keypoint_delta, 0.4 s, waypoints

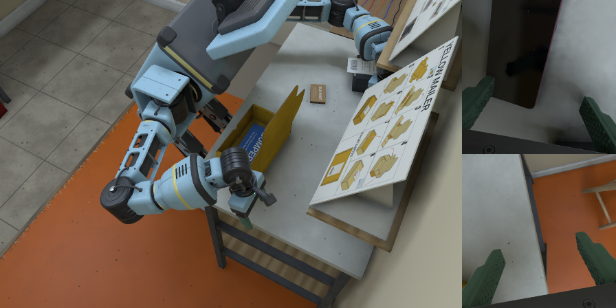R 25 996 446, 23 96 -13, -47 0 -88, 80. L 492 1097 881, 18 98 -10, -80 21 56, 96. Base. Camera 1951, -4 84 54, 100 4 0

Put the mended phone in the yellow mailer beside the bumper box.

R500500500 L533509432456481524460528522 B500500500
